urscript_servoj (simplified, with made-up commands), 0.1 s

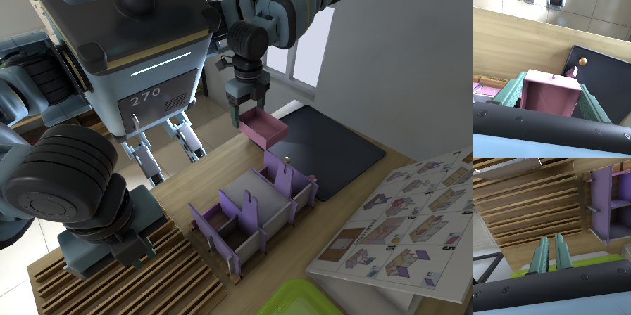R joints 134 49 -91 98 -81 97 -130, 533 -269 948, 0 0 -100, 0 100 0, 12. L joints 146 39 -105 135 -76 78 -90, 351 136 907, 0 1 -100, 3 100 1, 82. Torso joints 335. Base. Camera 746 -237 1322, -53 43 -73, 66 75 -4
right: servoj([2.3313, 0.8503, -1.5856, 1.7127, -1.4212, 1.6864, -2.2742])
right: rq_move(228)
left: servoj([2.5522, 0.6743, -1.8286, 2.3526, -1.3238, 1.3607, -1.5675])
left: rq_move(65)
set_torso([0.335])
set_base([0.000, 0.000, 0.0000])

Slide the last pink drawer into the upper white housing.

left: servoj([2.5595, 0.4657, -1.7656, 2.2502, -1.2646, 1.3389, -1.4560])
left: rq_move(88)
set_base([0.000, 0.000, -0.0001])
